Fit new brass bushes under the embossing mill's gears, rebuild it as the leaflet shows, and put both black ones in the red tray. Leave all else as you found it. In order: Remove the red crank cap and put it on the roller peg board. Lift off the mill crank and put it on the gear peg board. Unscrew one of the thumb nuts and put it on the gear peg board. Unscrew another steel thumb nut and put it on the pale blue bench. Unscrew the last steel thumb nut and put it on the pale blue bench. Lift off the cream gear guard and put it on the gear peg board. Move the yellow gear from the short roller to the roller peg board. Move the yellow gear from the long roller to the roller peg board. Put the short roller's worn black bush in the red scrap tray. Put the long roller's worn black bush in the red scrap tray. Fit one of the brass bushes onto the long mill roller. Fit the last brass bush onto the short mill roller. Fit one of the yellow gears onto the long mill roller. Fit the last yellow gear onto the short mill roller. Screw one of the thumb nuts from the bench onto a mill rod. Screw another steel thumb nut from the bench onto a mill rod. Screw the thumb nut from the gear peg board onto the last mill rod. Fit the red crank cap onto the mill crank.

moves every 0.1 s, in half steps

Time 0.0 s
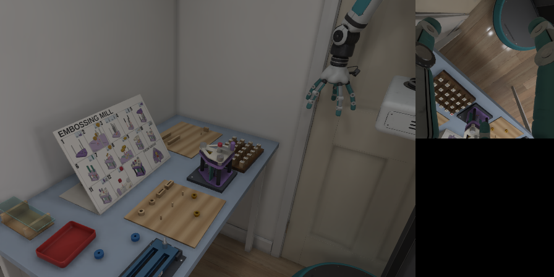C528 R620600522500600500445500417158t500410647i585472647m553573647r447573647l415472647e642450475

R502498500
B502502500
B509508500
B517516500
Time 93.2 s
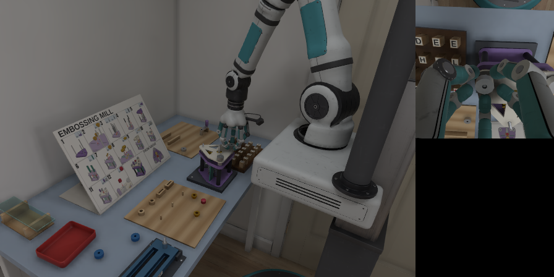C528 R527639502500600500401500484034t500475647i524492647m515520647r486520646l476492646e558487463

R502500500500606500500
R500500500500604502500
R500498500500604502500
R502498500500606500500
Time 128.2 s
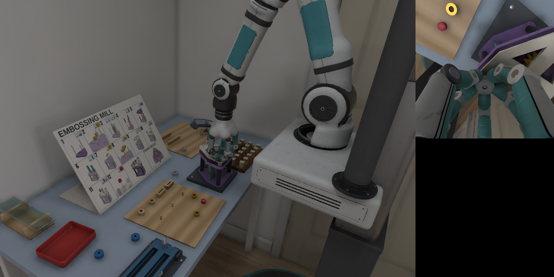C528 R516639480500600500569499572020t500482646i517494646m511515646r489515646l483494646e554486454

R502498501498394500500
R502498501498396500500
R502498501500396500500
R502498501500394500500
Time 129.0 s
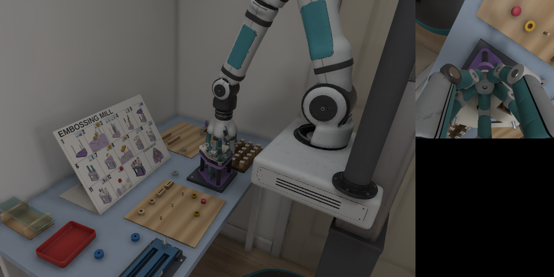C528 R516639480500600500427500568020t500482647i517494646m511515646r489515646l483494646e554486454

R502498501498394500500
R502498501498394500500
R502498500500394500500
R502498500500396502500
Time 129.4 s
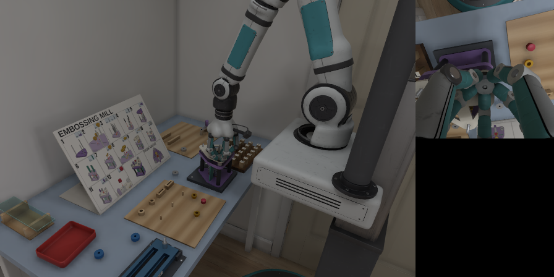C528 R516639480500600500400500494020t500482647i517494646m511515646r489515646l483494646e554486454

R502498500500396500500
R502498500500394500500
R502498500500394500500
R502498500500396500500m493487492r510489492l514506492
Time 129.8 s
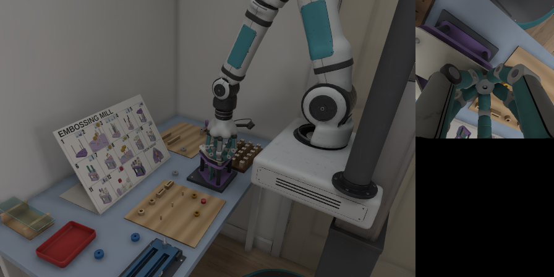C528 R516639480500600500434500425020t500482647i517494646m511515646r489515646l483494646e554486454

R502498500500396500500
R502498500500394500500
R502498500500394500500
R502498500500396500500
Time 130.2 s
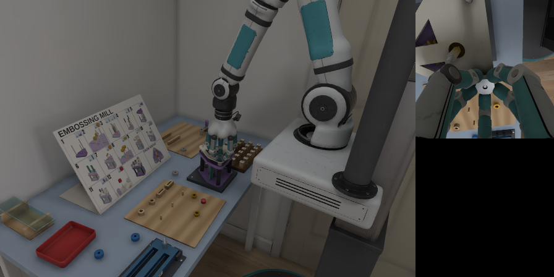C528 R516639480501600500508500400020t500482647i518494646m511515646r489515646l483495646e554486454

R502498500500396500500
R502498501498406500500t500506497i493502496m496493496r505494496l507503496
R502498501498426500500t500499500i499500500m499500500r500499500l500500501
Ri501500500m500501500r499500500l499500500
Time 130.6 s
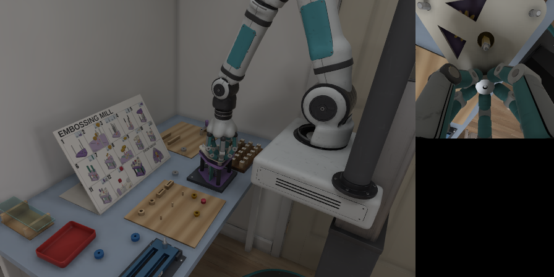C528 R516639480501600500564499423023t500481647i519494646m511516647r488516647l482494647e554486454

R504498499500514502500t500499500r500501500
R502498500500556502500i501499499m501500499r500501499l499500499
R502498501500586500500t500499499
R502498501500600500500t500495500i505498500m503504500r497503500l496498500
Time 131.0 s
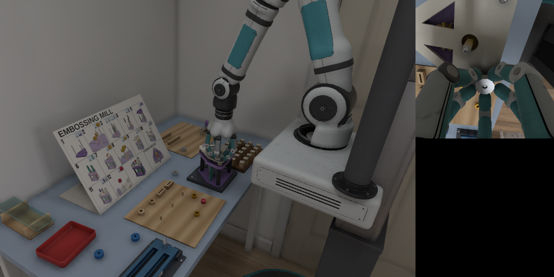C528 R516639480500600500522500402025t500479646i520493646m513517646r488517646l480494646e554486454

R502500500500604500500r497504500l496498500
R502500500500606500500i503499500
R502498501500606500500i501500500l498499500
R502498501500604500500
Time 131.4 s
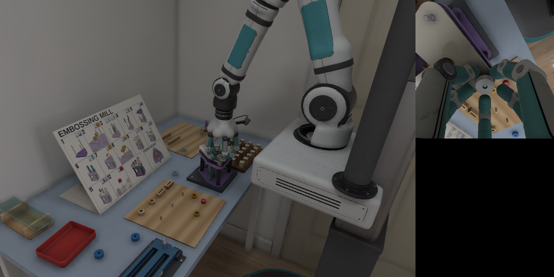C528 R516639480500600500454500411034t500475647i524492646m515520647r485520646l477493646e554486454

R502498500500604500500
R502500500500606500500
R502500500500606500500
R502498501500604500500
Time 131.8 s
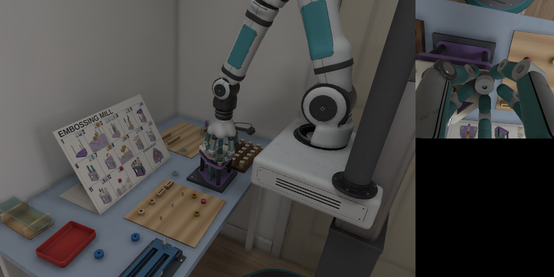C528 R516639480500600500404500471034t500475647i524492646m515520647r485521646l476492646e554486453

R502498501500604500500
R502498501500606500500
R502498500500606500500
R502498500500604500500
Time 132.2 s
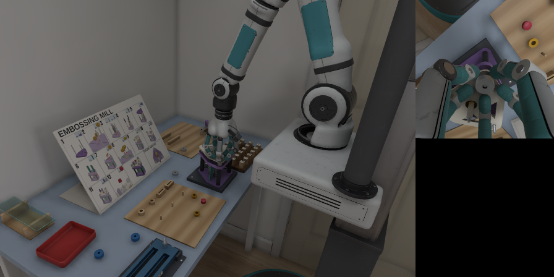C528 R516639480501600500417500556034t500475647i524492646m515520647r485521646l476492646e554486453

R502500500500604502500
R502500501500606502500
R502498501500606500500
R502498501500604500500
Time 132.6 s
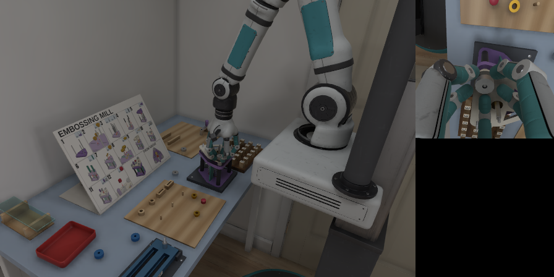C528 R516639480500600500483500598034t500475647i524492646m515520647r485521646l476492646e554486453

R502500500500604500500
R502500500500606502500
R502498500500606502500
R502498501500604500500
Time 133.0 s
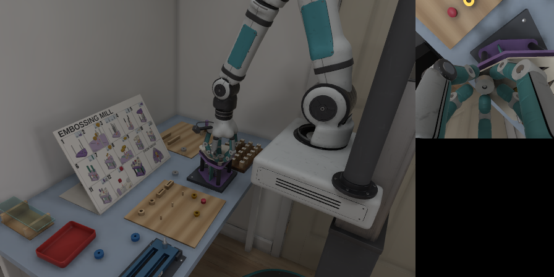C528 R516639480500600500550500587034t500475647i524492646m515520647r485521646l476492646e554486453

R502498501500604500500
R502498500500604500500
R502498500500606500500
R502500500500606500500
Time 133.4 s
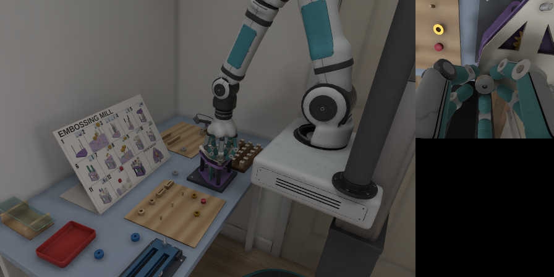C528 R516639480501600500599499515034t500475647i524492646m515520647r485521646l476492646e554486453

R502500501500598502500t500504499i499501500m498498500r501499500l502501500
R502498501500580502500t500506499i497501500m497496500r502497500l504501500
R502498500500556500500t500506500m497496500l504501500
R502498500500528500500t500504500i496501501m497496500r502496500l505501500
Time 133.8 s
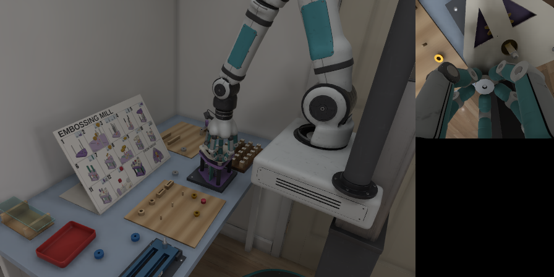C528 R516639480500600500593500463026t500480647i521493646m512517647r487518646l480493647e554486454

Rt500500501i496501501m497496500r502496500l505502500
Rt500499500i496502500m499499500r503496500l505502500
Ri494502500r503496500l500501500
R502500501500492500500t500503499i497501499m498497498r501499499l503501499
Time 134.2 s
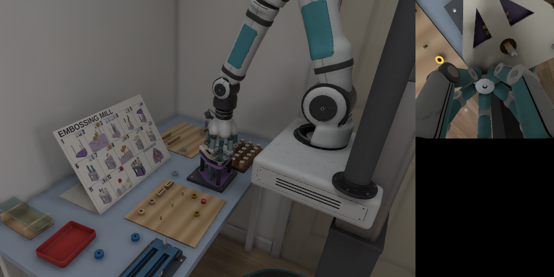C528 R516639480500600500593500462024t500480647i519494648m512516648r488516647l482494648e554485453

R502500501500472500500t500507497i492503495m494492495r505494496l509503495
R502500500500448500500t500511495i487504492m491487492r508490493l514505492
R502500500500420500500t500509495
R502498501500402500500t500508496i489503494m492489493r508491494l512505493
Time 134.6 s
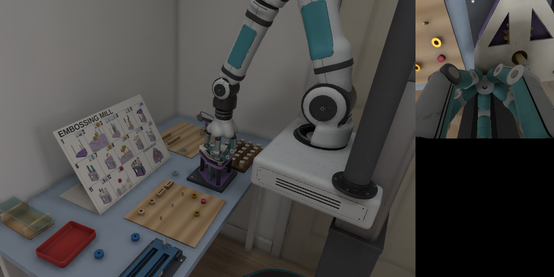C528 R516639480500600500600500499021t500482646i517495646m511515647r488515646l483494647e554486453

R502498501500396500500t500509496i487504493m491488493r509490493l513506493
R502498501500396500500t500510495i485504492m490486491r510488492l516507491
R502498501500396500500
R502498501500394500500
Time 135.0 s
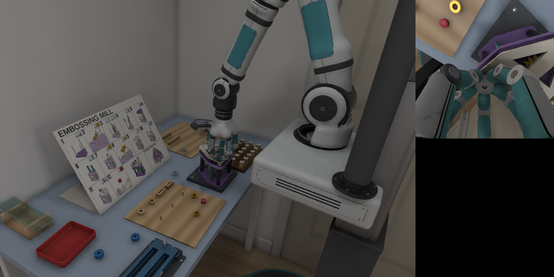C528 R516639480500600500571500570020t500482646i517494646m511515647r488514646l483494647e554486453

R502498501500394500500r510489492
R502498501500394500500
R502498501498394500500
R502498501498396500500
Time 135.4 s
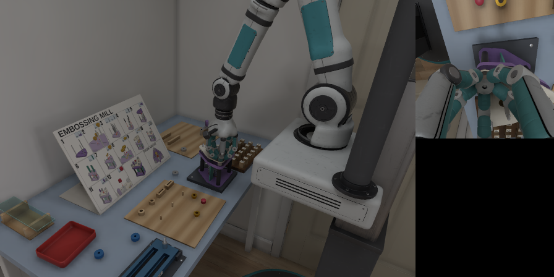C528 R516639480500600500489500599020t500482646i517494646m511515647r488514646l483494647e554486453

R502498501500396500500
R502498501500394500500
R502498501500394500500
R502498501500396500500
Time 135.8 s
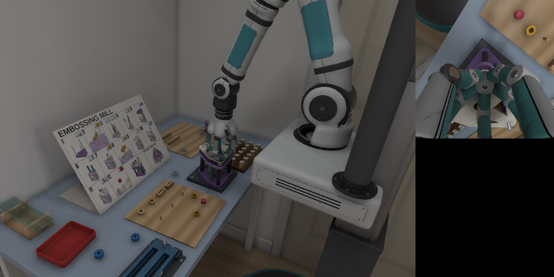C528 R516639480500600500428500569020t500482646i517494647m511515647r489515646l483494647e554486454

R502498500500396500500
R502498501500394500500
R502498501500394500500
R502498500500396500500
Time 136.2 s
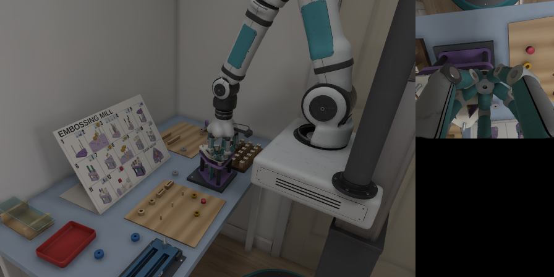C528 R516639480500600500401500487020t500482646i517494647m511515647r489515646l483494647e554486453

R502498500500396500500
R502498500500394500500
R502498500500394500500
R502498500498394500500t500511494i486504492m489487491l515507491
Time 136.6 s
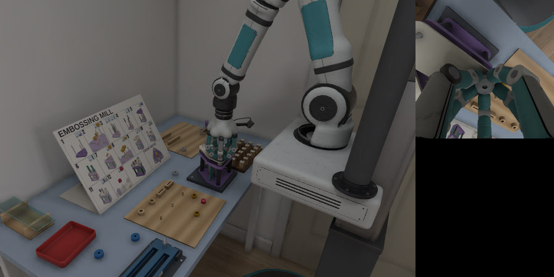C528 R516639480500600500440500420020t500482646i517494647m511515647r489515646l483494647e554486453

R502498500498394500500
R502498500500396500500
R502498500500396502500
R502498500500394502500
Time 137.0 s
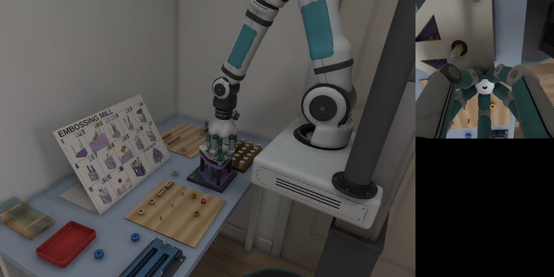C528 R516639480500600500515500401020t500482646i517494646m511515647r489515646l483494647e554486453

R502498500500396500500t500509495i489504494m491489493r508492494l512506493
R502498500500414500500t500503499i496501498m496496498r503497498l505502498
R502498500500438500500t500499500i500499500m501500500r499500500l499500500
R502498500500484500500i500499500
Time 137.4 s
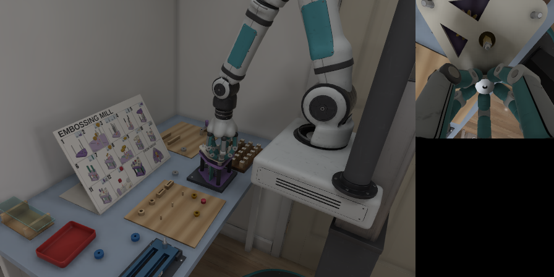C528 R516638480500600500565500424023t500481647i519494647m512516647r487515647l482493647e554485453

R502500500500530500500t500499500i501500500m500500499r500501500
R502500501500568500500m500501499l499500499
R502500501500592500500t500498499i502500499m501503499r499502499l498499499
R502498500500600500500t500495499i505499499m503505499r497504499l494498499
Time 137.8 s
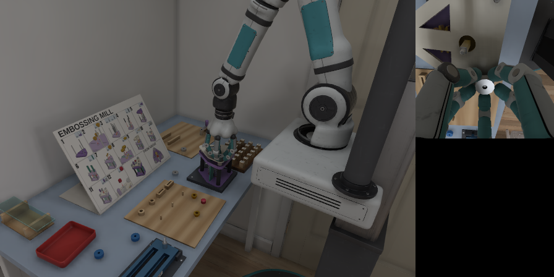C528 R516639480500600500516500401026t500479646i520494646m513517646r487517646l480493646e554486453

R502498500500602500500t500495500m502504500r497504500l495498500
R502498501500604500500r498503501
R502500501500604500500i501499501r500501501l499500501
R502500500500602500500
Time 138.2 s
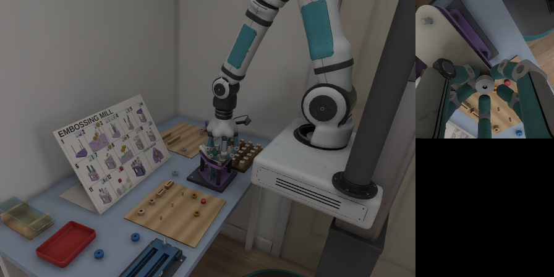C528 R516639480500600500442500418034t500475647i524492647m515520646r485520647l476492647e554486454

R502498500500602500500
R502498501500602500500
R502498501500604500500
R502498500500604500500
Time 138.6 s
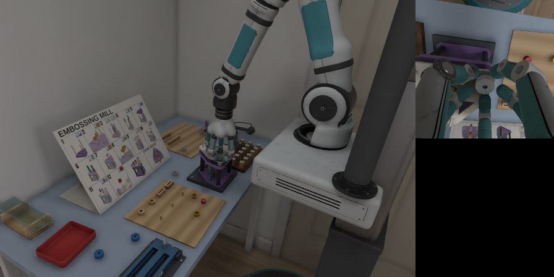C528 R516639480500600500401500483034t500475647i524492647m515520646r485520647l476492647e554486454

R502498500500602500500
R502500501500602500500
R502500501500602500500
R502498500500602500500
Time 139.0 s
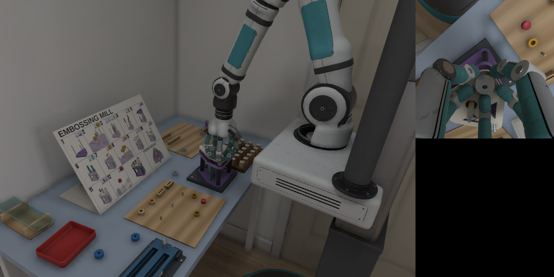C528 R516639480500600500418500557034t500475647i524492647m515520646r485520647l476492647e554486454

R502498500500604500500
R502498501500604500500
R502500501500602500500
R502500500500602500500
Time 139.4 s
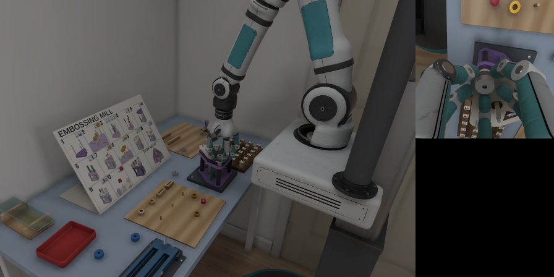C528 R516639480500600500482500598034t500475647i524492647m515520646r485520647l476492647e554486454

R502498500500602500500
R502498501500602500500
R502498501500602500500t500501500i498501500m500499500r501499500l502501500
R502498500500584500500t500505500i495502500m498496500r503496500l505502500
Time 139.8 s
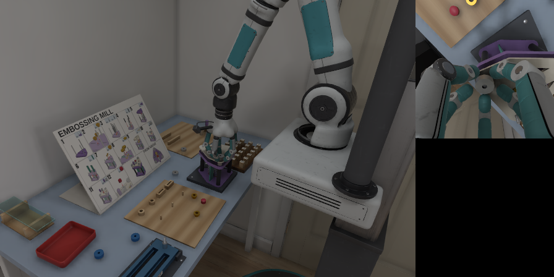C528 R516639480500600500554500584033t500475647i523492647m515520646r486520647l477493647e554486454

R502498500502560501500i494502500r503496500l506502500
R502500500502534501500t500505500i494502499m497496500r503495500l506502499
R502500500500512500500t500505500i494502499m497496500r503495499l506502499
Rt500505500i499501499r502497499l501500499
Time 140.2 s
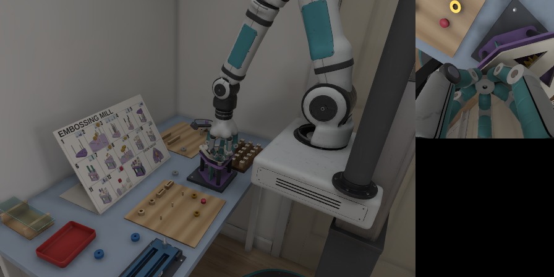C528 R516639480500600500571500570023t500481647i518494647m512516647r489516647l481495647e554485453

R502498501t500501499i497501498m499499499l503500498
R502498501500496500500t500505496i491503495m495494495r505492495l509502495
R502500501500480500500t500509494i485505492m492490492r509488492l515504492
R502498501500458500500t500511494i484505491m491488492r510486491l516505491
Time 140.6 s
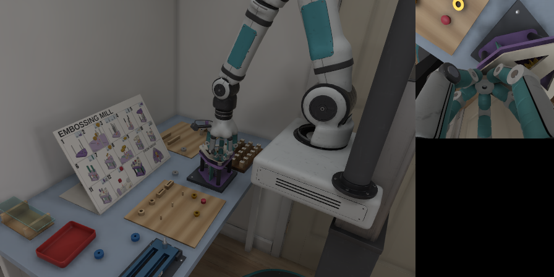C528 R516639480500600500563500578021t500481646i517495646m510515645r489515646l482494646e554486453

R502498500500432500500
R502498500500410500500m493489494l515506492
R502496501500398500500
R502498501498396500500m493489493
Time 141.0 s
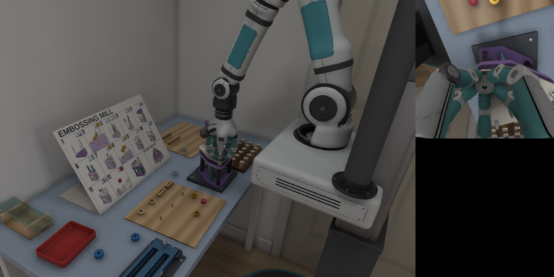C528 R516639480500600500509500600020t500482646i517495646m511515646r489515646l482495646e554486453

R502498501498398500500
R502498501500398500500
R502498500500396502500
R502496500500396500500
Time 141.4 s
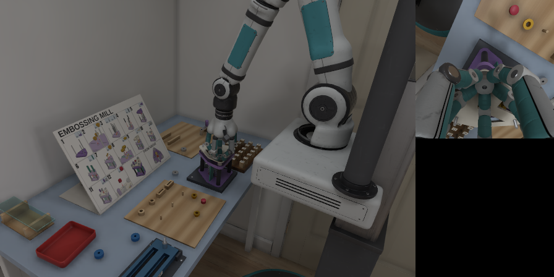C528 R516639480500600500429500571020t500482646i517494646m511515646r489515646l482495646e554486453

R502498501500398500500
R502498501500398500500
R502496501500396500500
R502498500500396500500
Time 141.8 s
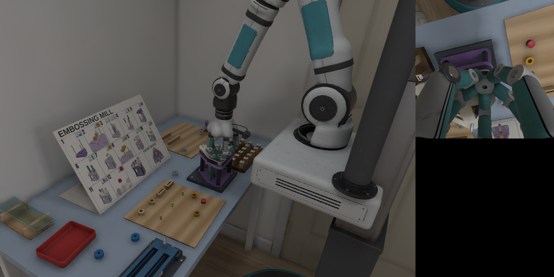C528 R516639480500600500401500510020t500482646i517494646m511515646r489515646l482495646e554485453

R502498500500398500500
R502498501500398500500
R502498501500396500500
R502498500500396500500
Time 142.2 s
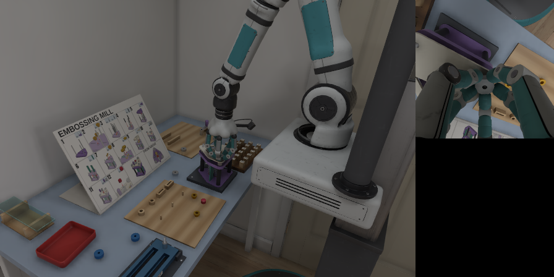C528 R516639480500600500429500430020t500482646i517494646m511514646r490515646l482495646e554485453

R502498500500398500500
R502498500500398500500i484504492r509487492
R502498501500398500500
R502498501500398500500
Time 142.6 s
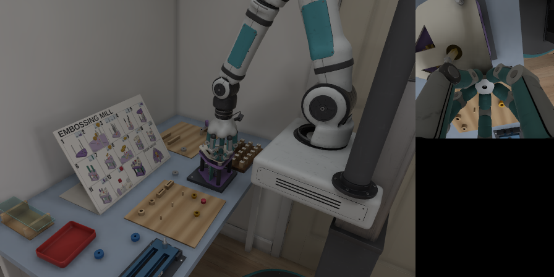C528 R516638480500600500498500400020t500482646i517494647m511514646r490515646l482495646e555485453

R502498501500396500500
R502498500500398500500l516504491
R502498500500416500500
R502500501500440500500
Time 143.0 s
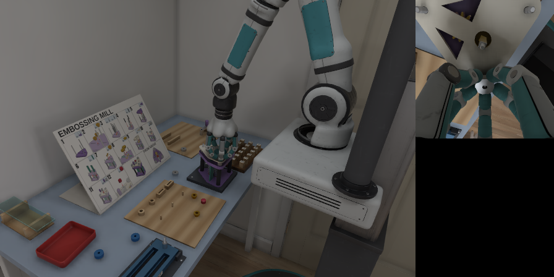C528 R516638480501600500562500421020t500482646i517494647m511514646r490515646l483495646e554485453

R502500501500468500500
R502498500498488500500
Rr508486492
R502498501
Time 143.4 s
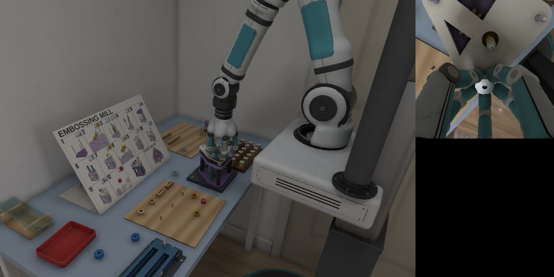C528 R516638480500600500569499428020t500482646i517494647m511514646r490515647l483494646e554485453

hold
R502496500
R502494500
R502494501
R502492501
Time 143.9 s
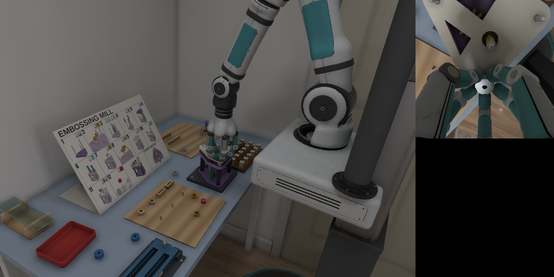C528 R516638480500600500569499428020t500482646i517494647m511514646r489515647l483494646e555485453

R502490500
R502490500
R502488501
R502488501
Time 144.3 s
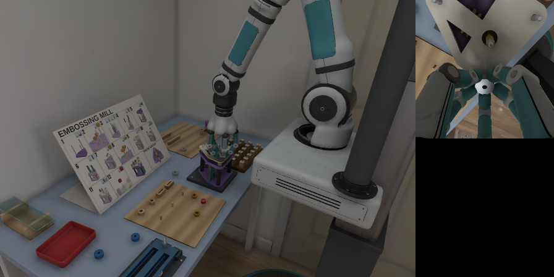C528 R516636480500600500569499428020t500482646i517494647m511514646r489515647l483494646e557484452

R502492500
R502496500
hold
hold
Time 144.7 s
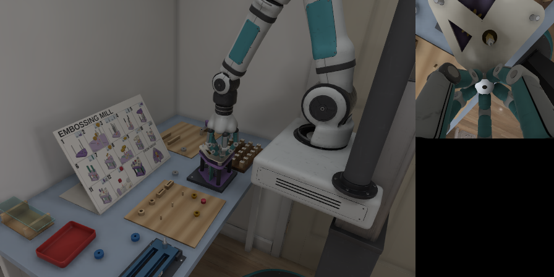C528 R516635480500600500569499427020t500482646i517494647m511514646r489515647l483494646e558484451

R500484502500504500500
R496470507500508500500
R479466524500514502500
R461472543500522500500i484505491m493490494r508486491
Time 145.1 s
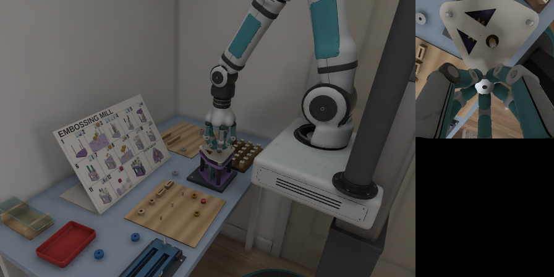C528 R513630482500600500564500423020t500482646i517494647m511514646r489515647l483494646e560483449

R440488566500532500500
R423504581500542500500
R420520584500548500500
R425532580502550500500
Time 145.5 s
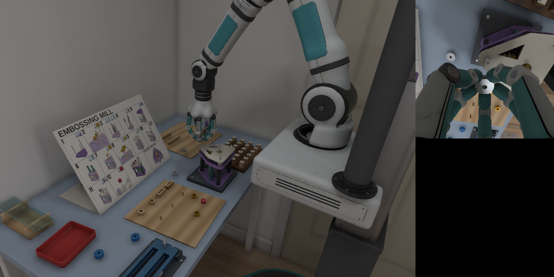C528 R498630498500600499539499408020t500482646i517494647m511514646r489514647l483494646e549489459

R432548573502550500500
R438564565500550502500
R451582551500548502500
R463592540502546501500
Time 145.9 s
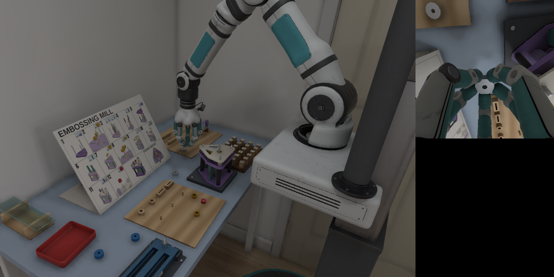C528 R483647514501600499498499400020t500482646i517494647m511514646r489514647l483494646e534503473

R474600527502542501500
R485600516502534501500
R496582507502524501500
R500558502500514502500
